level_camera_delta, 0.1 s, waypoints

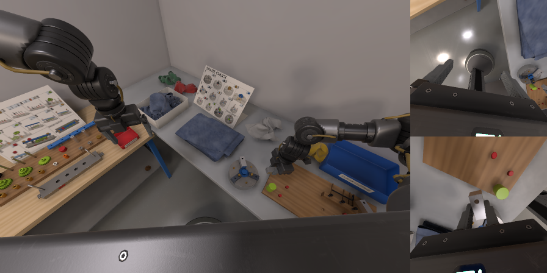R 342 647 277, 0 100 0, 3 0 -100, 26. L -259 392 293, 0 100 0, 96 0 28, 110. Base. Camera 761, 0 80 60, 100 0 0

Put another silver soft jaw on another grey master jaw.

R456495497500528500474 L500500500500500500500 B500500500
